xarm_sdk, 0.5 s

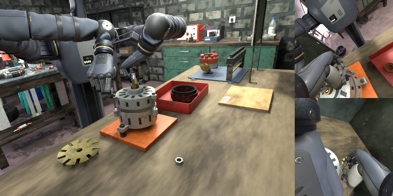R 494 -113 141, 1 0 -100, 76 -65 0, 0, tips 13 37 106, 19 55 108, 7 45 63, -10 43 56, -22 42 51. L 463 13 141, 1 -1 -100, 94 35 0, 0, tips 20 -37 107, 18 -58 109, 6 -45 63, -10 -43 56, -22 -42 51. Camera 1002 -343 345, -75 55 -37, 61 78 -9
right.set_servo_cartesian([494.3, -113.2, 141.3, 179.9, -0.4, 49.8])
right.set_gripper_position(0)
right.move_thumb(13.3, 36.6, 106.3)
right.move_index(18.7, 55.2, 107.5)
right.move_middle(6.8, 44.5, 63.0)
right.move_ring(-10.4, 43.4, 55.6)
right.move_little(-22.0, 42.1, 50.9)
left.set_servo_cartesian([462.9, 12.9, 141.3, 179.8, 0.5, 110.6])
left.set_gripper_position(0)
left.move_thumb(19.8, -37.0, 106.7)
left.move_index(18.2, -57.9, 108.9)
left.move_middle(6.3, -45.2, 62.6)
left.move_ring(-9.8, -42.8, 56.0)
left.move_little(-21.9, -41.7, 51.0)

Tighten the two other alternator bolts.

right.set_servo_cartesian([495.5, -109.8, 140.0, 180.0, 0.1, 49.9])
right.move_thumb(13.5, 35.6, 106.3)
right.move_index(18.7, 56.2, 107.5)
right.move_middle(6.8, 44.6, 62.9)
right.move_ring(-10.6, 43.7, 55.3)
right.move_little(-21.6, 42.1, 51.1)
left.set_servo_cartesian([463.4, 12.2, 140.3, 179.8, 0.1, 110.0])
left.move_thumb(19.8, -35.9, 106.8)
left.move_index(18.2, -58.8, 108.9)
left.move_middle(6.3, -44.9, 63.2)
left.move_ring(-9.9, -43.0, 55.8)
left.move_little(-21.3, -40.9, 51.2)
